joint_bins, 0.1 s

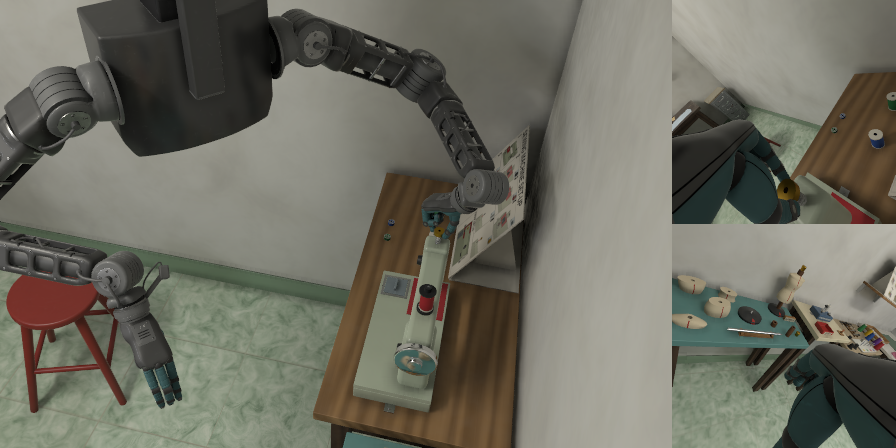R joints -16 57 -22 133 10 -63 55, 373 -259 269, 0 0 -100, 100 -1 0, 96, tips 15 -12 123, 21 106 124, 4 106 125, -13 107 122. L joints 8 64 -23 97 83 -110 -145, 330 445 275, 3 -1 -100, 96 29 2, 12, tips 15 -27 124, 16 -62 125, 7 -45 63, -10 -43 56. Torso joints 560. Base. Camera 1165 -375 1355, -62 39 -68, 52 85 2

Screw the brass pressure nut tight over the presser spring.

128 128 128 128 128 128 128 255 128 128 128 128 128 128 128 128 128 128 128 128 124 128 133 126 134 133 139 41 128 130 128 128 126 128 128 128 128 128 128 128 128 128 128 128
